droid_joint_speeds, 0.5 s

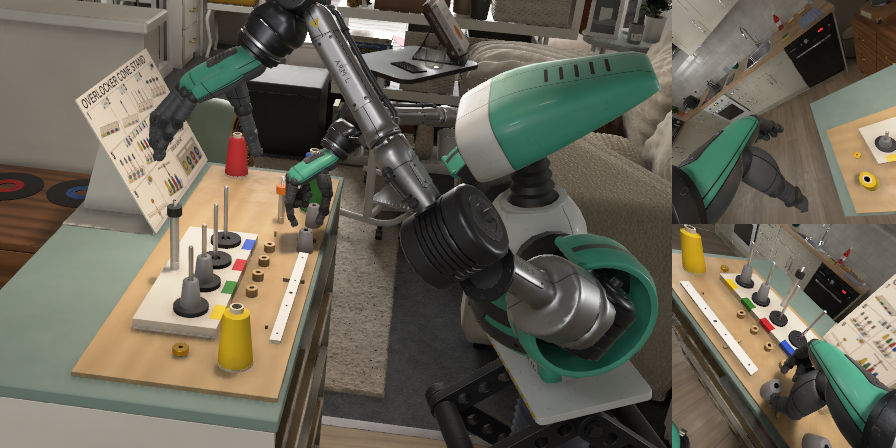R joints 96 115 -69 138 99 -59 19, 387 -331 938, -2 14 -99, 99 15 0, 21, tips 15 22 124, 15 71 126, 6 43 74, -10 40 66, -22 39 60. L joints 136 22 -68 62 76 -106 37, 583 121 1251, 0 0 -100, -100 0 0, 96, tips 15 12 123, 21 -106 124, 4 -106 125, -13 -107 122, -28 -104 102. Torso joints 154. Base. Camera 602 1126 1627, -17 -89 -43, -99 15 8

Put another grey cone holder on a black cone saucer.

[-0.04, 0.02, -0.08, 0.00, -0.02, 0.08, -0.05, 0.79, 0.000, 0.000, 0.000, 0.000, 0.000, 0.000, 0.000, 0.000, 0.000, 0.000, 0.000, 0.000, 0.000, 0.000, 0.000, 0.00, 0.00, 0.00, 0.00, 0.00, 0.00, 0.00, 0.00, 0.000, 0.000, 0.000, 0.000, 0.000, 0.000, 0.000, 0.000, 0.000, 0.000, 0.000, 0.000, 0.000, 0.000, 0.000, 0.000, 0.000, 0.000, 0.000]
